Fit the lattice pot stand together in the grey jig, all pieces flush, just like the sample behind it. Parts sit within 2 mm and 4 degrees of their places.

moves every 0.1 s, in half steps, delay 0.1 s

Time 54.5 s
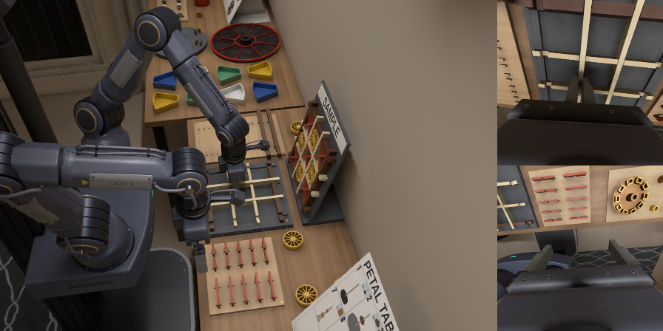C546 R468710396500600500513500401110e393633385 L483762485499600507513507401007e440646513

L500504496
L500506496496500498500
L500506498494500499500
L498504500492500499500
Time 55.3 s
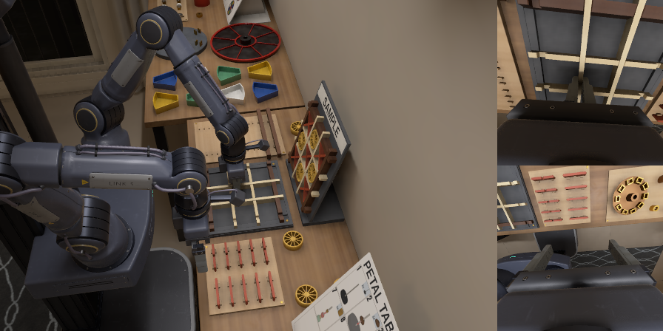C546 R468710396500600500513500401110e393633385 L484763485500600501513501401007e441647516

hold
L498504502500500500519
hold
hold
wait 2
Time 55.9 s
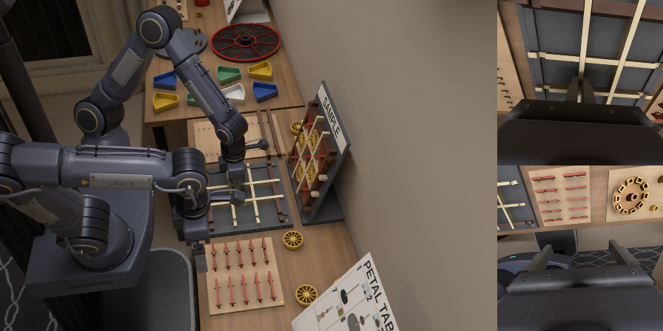C546 R468711396500600500513500401110e393633385 L484763485500600500513500401007e441647516

hold
L496486500
L498464500
L501452510500506500500
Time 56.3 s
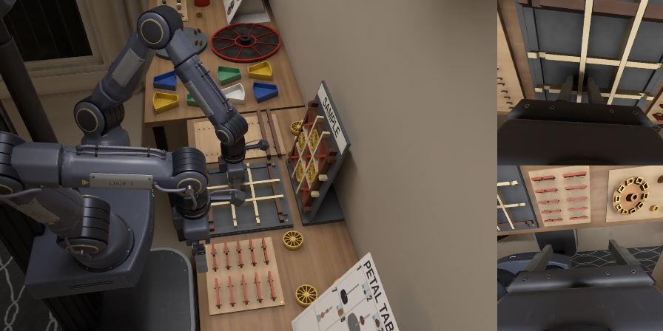C546 R468710396500600500513500401110e393633385 L483763486500600500513500401026e440647517

L506452528500518500500
L512464541500528500500
L516484549500534500500
L517498553500534502500
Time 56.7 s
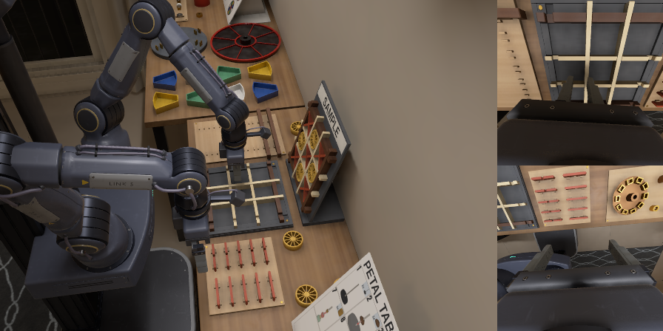C546 R468710396500600500513500401110e393633385 L485754490501600500501500400026e435643523

L517502553502536502500
L516502551502536500500
L515502553500536498500
L515502553500536500500
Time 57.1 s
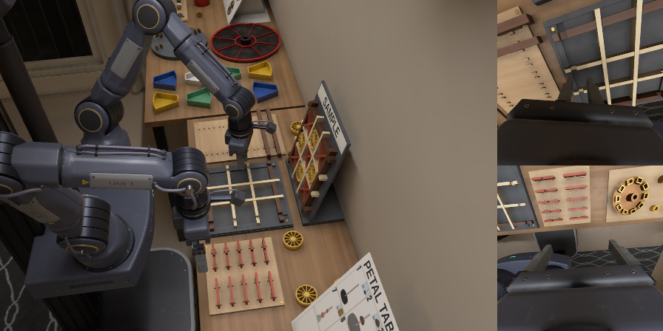C546 R468710396500600500513500401110e393633385 L489754501500600501474501403026e436645530

L517502553500536500500
L518502551500536500500
L516502551500536500500
L517502553500536500500
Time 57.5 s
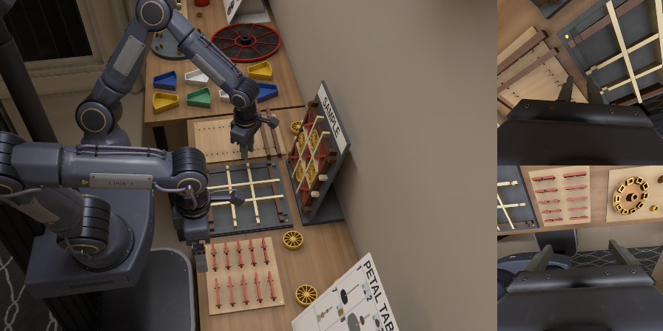C546 R468710396500600500513500401110e393633385 L492755513500600500449500414026e436647538

L514502551500536500500
L516502551500534498500
L516502551500536498500e499518534
L516502551502536500500e501520534
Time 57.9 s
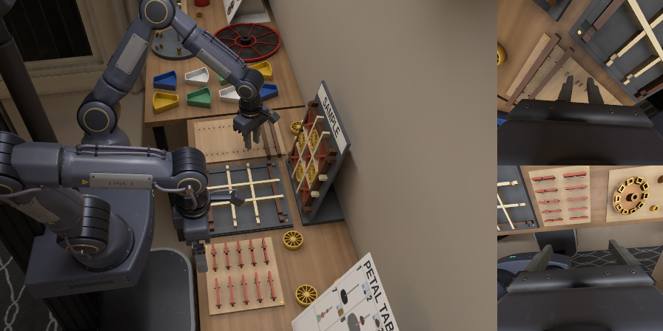C546 R468710396500600500513500401110e393633385 L496755524500600500428500431026e436650544

L515502553502536500500e503520530
L516502549500536500500
L516500551500536500500
L516500551500536500500
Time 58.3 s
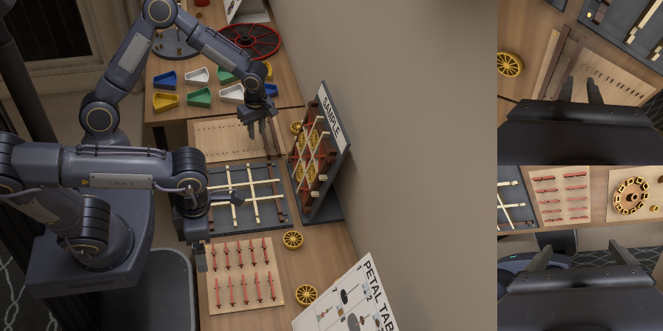C546 R468710396500600500513500401110e393633385 L500756535500600500412500453026e436654551

L515502553500536500500
L514502547500532500500
L514502541500528500500
L508500527500520498500
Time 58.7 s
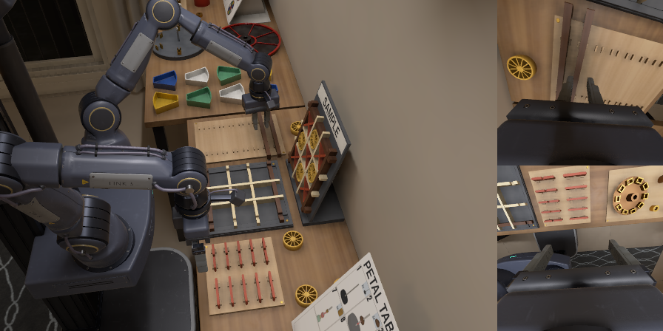C546 R468710396500600500513500401110e393633385 L503757546500600500403500477026e436659557

L503500512
L500498502502502500500
hold
L498498500
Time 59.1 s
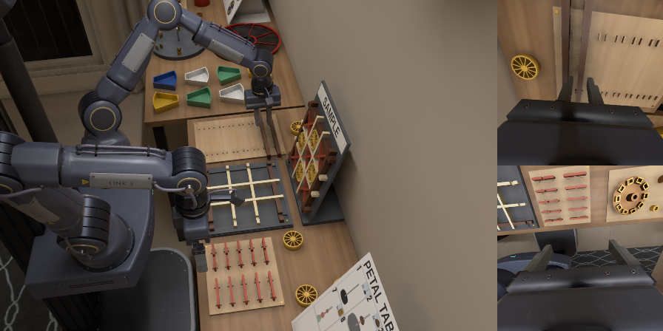C546 R468710396500600500513500401110e393633385 L505757550500600500401500486026e436660558

L498504500
L498516500
L496526498
L496526498500502500500
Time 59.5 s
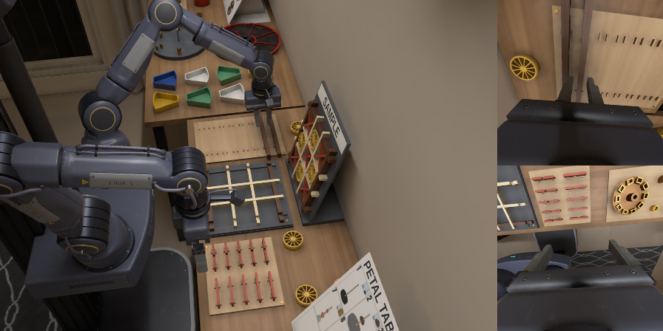C546 R468710396500600500513500401110e393633385 L505759550500600500401500486026e437661558

L496522498
L498514500
L498508500
hold
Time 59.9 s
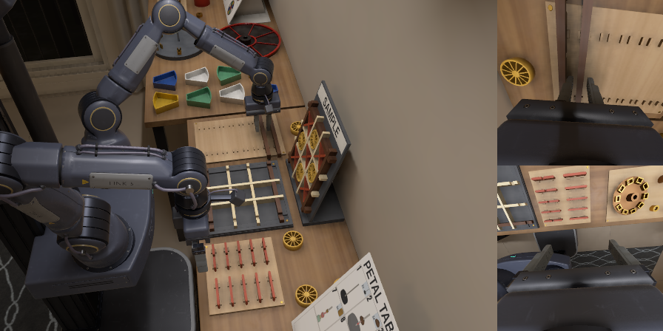C546 R468710396500600500513500401110e393633385 L504763550500600500401500487026e439663559

hold
L498498500500500498474
hold
hold
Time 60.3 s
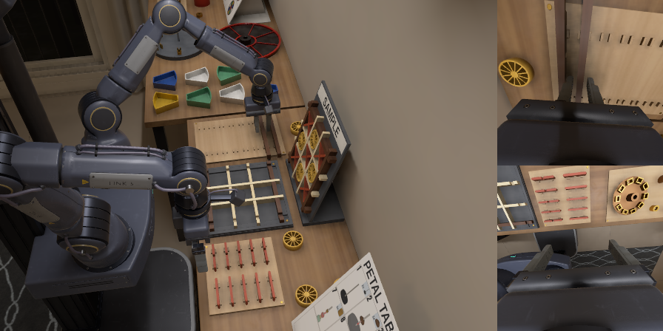C546 R468710396500600500513500401110e393633385 L504764550500600500401500487026e439663559

L500498500
hold
hold
L498494500
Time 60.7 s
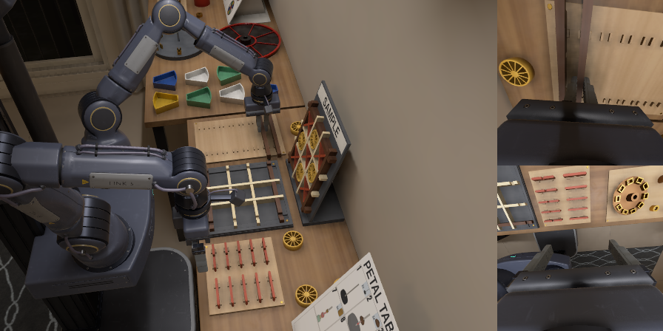C546 R468710396500600500513500401110e393633385 L504764550501600500401501487011e439663559

L498476498
L497456492500496500500
L494452472500486500500
L490460449500476500500
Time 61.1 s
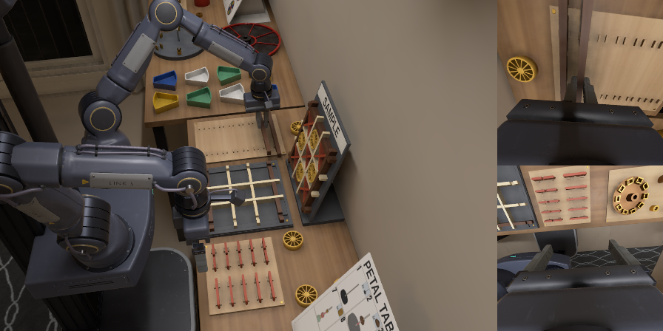C546 R468710396500600500513500401110e393633385 L504757547501600500402501482011e436659557

L484476433502470500500
L484488427502466500500
L484496425500466500500
L484498427500466498500
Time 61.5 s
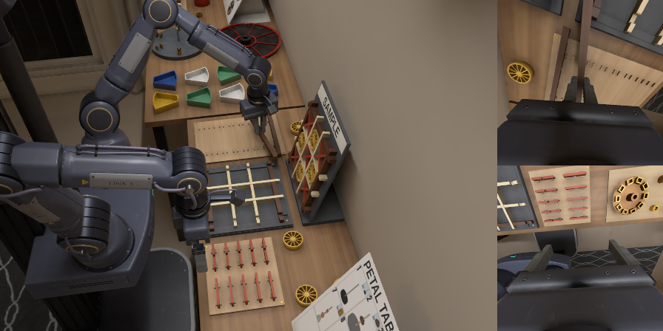C546 R468710396500600500513500401110e393633385 L502754534501600502407501462011e436655551

L484498425500466498500
L484496425500466498500
L484498427502466500500
L484498427502466500500
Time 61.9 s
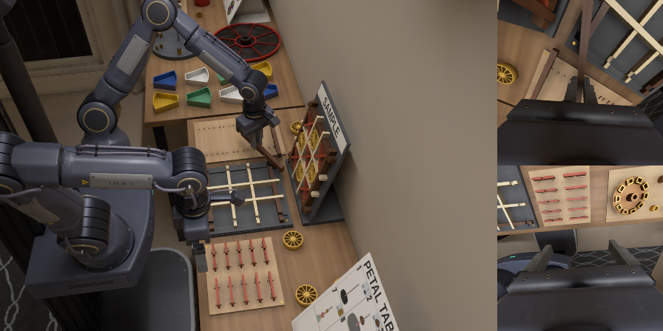C546 R468710396500600500513500401110e393633385 L499754518501600502420503440011e437651543

L484496425500464500500
L484496427500464498500
L484498427502466498500
L484498425502466498500
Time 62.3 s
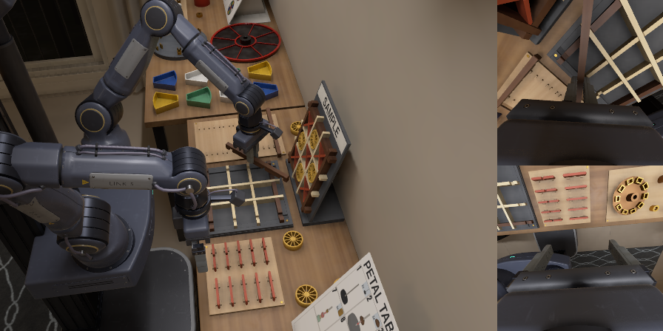C546 R468710396500600500513500401110e393633385 L496753502501600504439504421011e439649533

L484496425500464500500
L484496427500464500500
L484498429500466498500
L482498427500466498500
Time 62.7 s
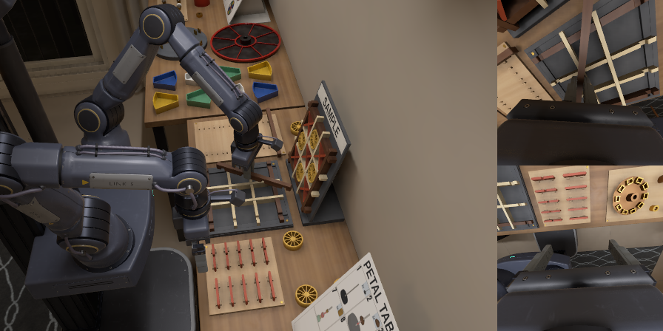C546 R468710396500600500513500401110e393633385 L493753486500600505462505408011e441648522

L484496427502466498500e506504451
L484496425502466498500
L486498427500466500500
L488498429500466500500
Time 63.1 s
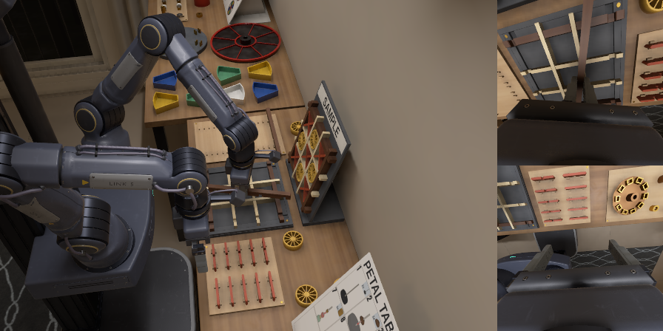C546 R468711396500600500513500401110e393633385 L489753469500600507487507401011e442648510

L488502429500466498500
L488508435500470498500
L492520456500480498500
L496530480500490500500
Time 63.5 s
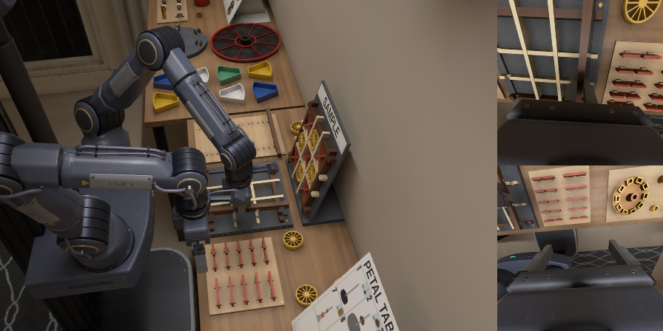C546 R468711396500600500513500401110e393633385 L488754454499600507510507401011e443651498

L498522496
hold
L498498502500500498500
hold
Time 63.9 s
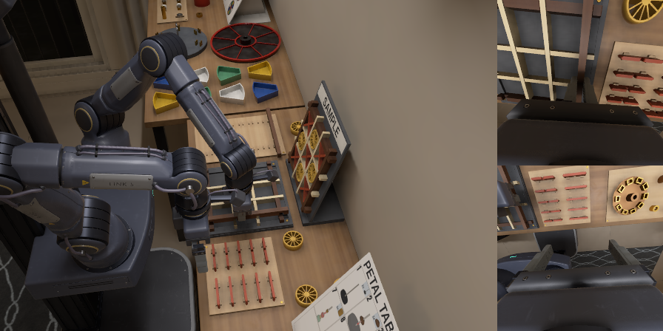C546 R468711396500600500513500401110e393633385 L487758453499600507513507401011e444653495

L498498500500500500500
hold
L498500502
L496504502
L496510502
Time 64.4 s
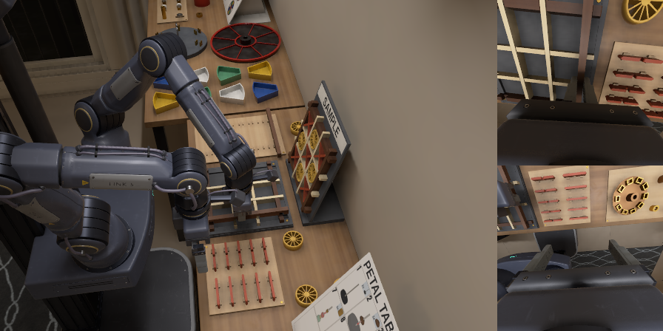C546 R468711396500600500513500401110e393633385 L487758453499600507513507401011e444653495

L498512500
L498514500
L498512500
L498510502
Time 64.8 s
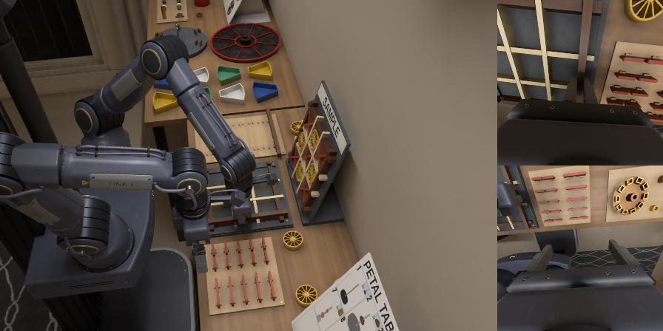C546 R468711396500600500513500401110e393633385 L487761453499600507513507401011e445654494

L498506500
L498504498
L498500496498500500500
L500500496496500498500
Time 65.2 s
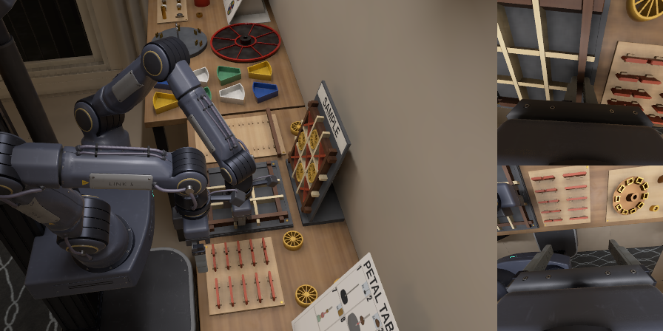C546 R468711396500600500513500401110e393633385 L487763453499600507513507401011e446655493

L498502498494500499500
L498504498492500499500
L498504500492500499500
L498504502492500499500
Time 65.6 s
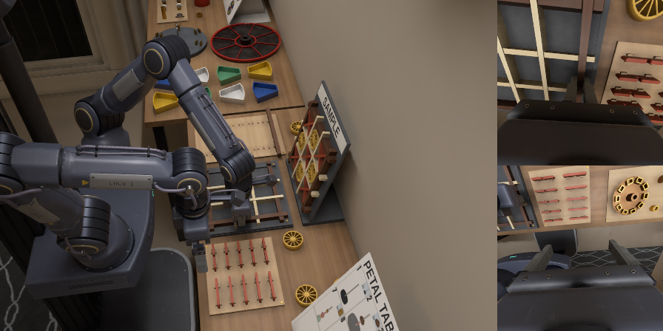C546 R468711396500600500513500401110e393633385 L487763453499600503513503401011e446655495

hold
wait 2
L498504502500500500515
hold
hold
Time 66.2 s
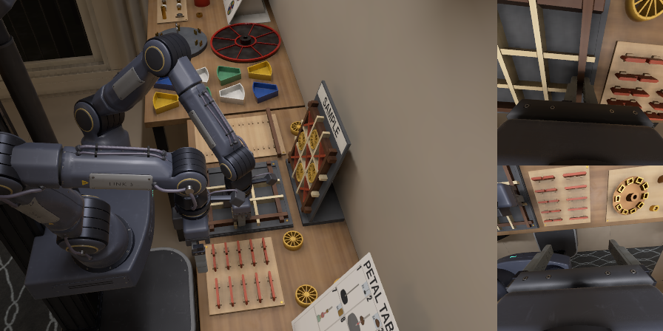C546 R468711396500600500513500401110e393633385 L487763453500600500513500401011e446655497

hold
hold
hold
L498488500
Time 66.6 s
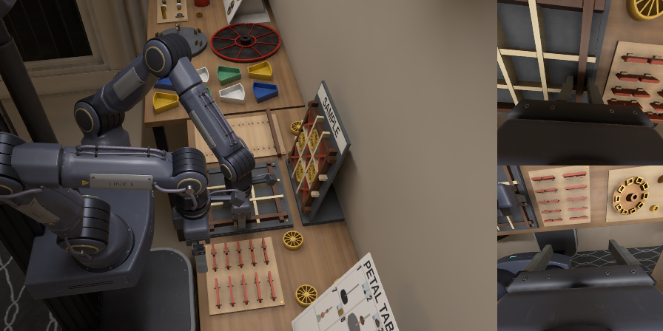C546 R468711396500600500513500401110e393633385 L487764453499600500513500401026e446655497

L498468502
L503452514500506498500
L509448531500514498500
L512462551500522500500
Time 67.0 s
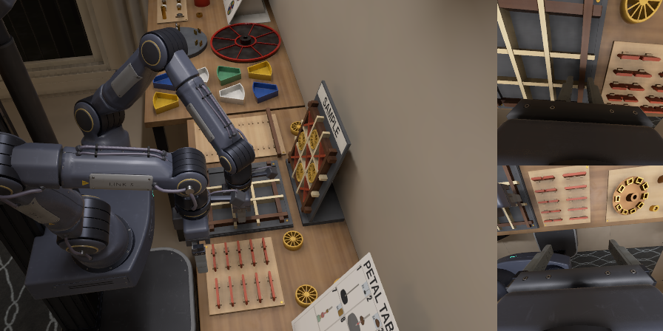C546 R468711396500600500513500401110e393633385 L488757455500600500510500400026e444652499

L516484567500530502500
L516498575500534502500
L518502575500534500500
L518502573500534498500
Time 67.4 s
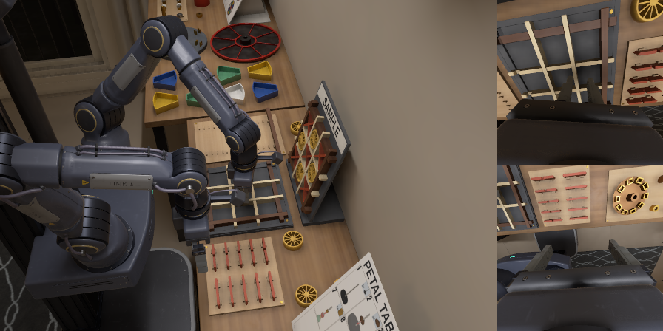C546 R468711396500600500513500401110e393633385 L491754469499600500487500401026e444650510

L518502575500534500500
L519502577500534500500
L518500575502534500500
L519500577502534500500
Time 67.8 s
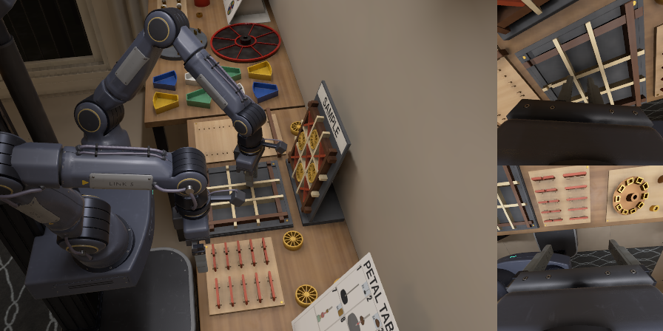C546 R468711396500600500513500401110e393633385 L496754485500600500462500408026e444650521

L518502575500534500500
L520502575500534500500
L520502575500534500500
L518502573500534500500
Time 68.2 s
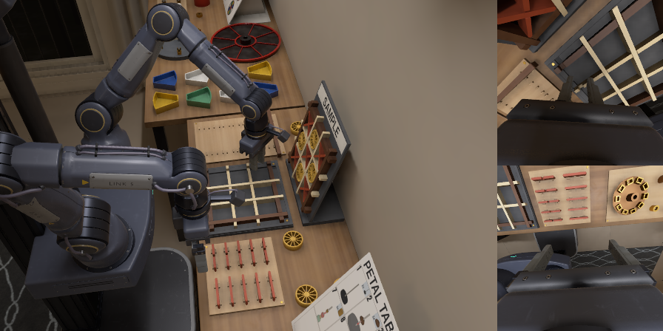C546 R468710396500600500513500401110e393633385 L500755501500600500440500420026e443652532

L518502575500534500500
L518502575500534498500
L518502575500534498500
L518500575500534500500
